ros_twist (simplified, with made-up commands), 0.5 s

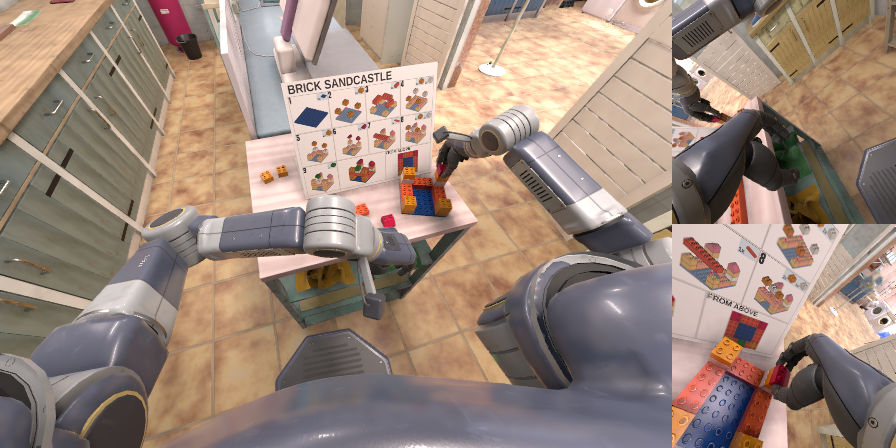R 521 -396 929, 1 0 -100, 96 -28 1, 26, tips 15 26 124, 24 67 126, 6 67 124, -10 43 56, -22 42 51. L 250 -145 935, 1 0 -100, -11 99 0, 48, tips 15 -15 124, 24 -78 125, 7 -78 125, -10 -40 66, -21 -40 59. Base. Camera 98 -11 1390, 53 -9 -84, -17 -99 0

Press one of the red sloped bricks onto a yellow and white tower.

right_twist: {linear: {x: 0.005, y: 0.003, z: 0.029}, angular: {x: -0.01, y: -0.03, z: 0.00}}
right_gripper: {position: 0.032}
right_thumb: {thumb_x: -0.007, thumb_y: -0.063, thumb_z: 0.018}
right_index: {index_x: 0.003, index_y: 0.038, index_z: 0.008}
right_middle: {middle_x: 0.001, middle_y: 0.029, middle_z: 0.007}
right_ring: {ring_x: 0.000, ring_y: 0.000, ring_z: 0.000}
right_little: {little_x: 0.000, little_y: 0.000, little_z: 0.000}
left_twist: {linear: {x: 0.000, y: -0.001, z: -0.001}, angular: {x: 0.01, y: 0.01, z: 0.00}}
left_gripper: {position: 0.048}
left_thumb: {thumb_x: 0.000, thumb_y: 0.000, thumb_z: 0.000}
left_index: {index_x: 0.000, index_y: 0.000, index_z: 0.000}
left_middle: {middle_x: 0.000, middle_y: 0.000, middle_z: 0.000}
left_ring: {ring_x: 0.000, ring_y: 0.000, ring_z: 0.000}
left_little: {little_x: 0.000, little_y: 0.000, little_z: 0.000}
cmd_vel: {linear: {x: 0.000, y: 0.000}, angular: {z: 0.000}}
